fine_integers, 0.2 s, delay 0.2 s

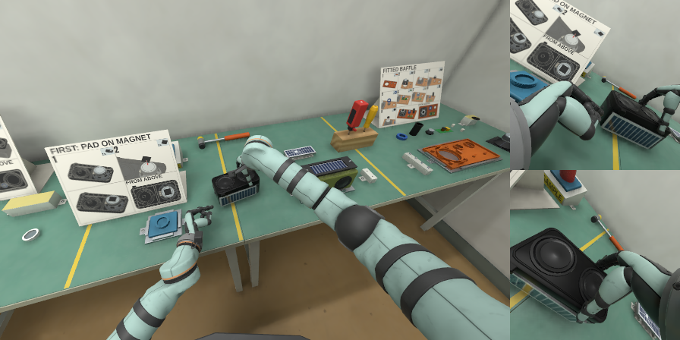R 619 57 72, -1 0 -100, 92 39 -1, 79, tips 4 -7 103, 18 84 105, 4 85 105. L 486 154 59, 77 -58 -26, -60 -80 0, 0, tips 17 -37 68, 15 -40 105, 5 -37 63. Base. Head 2 37. Camera 148 4 566, 71 2 -70, 3 -100 0
61887,5733,7242,-17293,-26177,61,7911,366,-711,10310,1838,8383,10519,436,8539,10505,48576,15436,5945,21095,-7028,16219,0,1737,-3701,6800,1468,-4036,10470,501,-3679,6291,0,0,0,269,6438

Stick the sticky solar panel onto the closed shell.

61931,5627,7069,-17278,-26209,-5,6433,685,4080,10129,1675,5179,10512,369,6554,10409,48594,15423,5935,21099,-7030,16217,7556,1320,833,10347,1784,-8923,10395,360,-8338,10528,-3,8,-2,277,6435
